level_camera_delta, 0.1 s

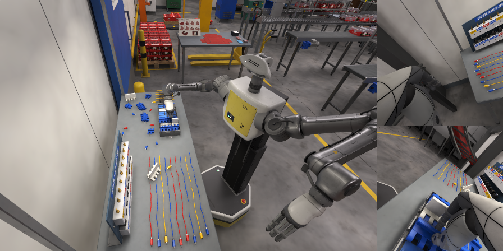R -90 987 1164, 1 100 -4, 14 -4 -99, 1, tips 16 37 134, 18 60 136, 7 49 68, -11 47 60. L 365 662 246, 0 100 0, 86 0 51, 104, tips 9 10 133, 25 -112 135, 6 -113 135, -11 -113 131. Base. Camera 1066, 4 68 74, 100 -5 0

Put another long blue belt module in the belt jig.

R500495499500500500506t499495500i500506500m500499501r500500501 L500500500 B500500500
